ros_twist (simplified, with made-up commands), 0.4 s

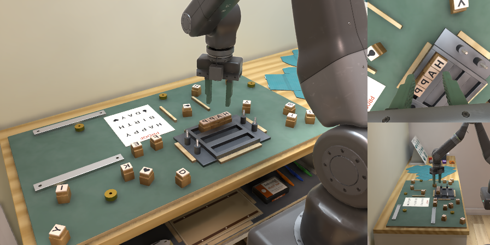R 516 -57 99, 0 1 -100, -76 -65 -1, 42. Base. Camera -143 423 528, 74 -42 -52, -51 -86 -3

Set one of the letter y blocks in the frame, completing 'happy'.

twist: {linear: {x: 0.022, y: -0.110, z: 0.002}, angular: {x: 0.00, y: -0.01, z: 1.51}}
gripper: {position: 0.042}
cmd_vel: {linear: {x: 0.000, y: 0.000}, angular: {z: 0.000}}
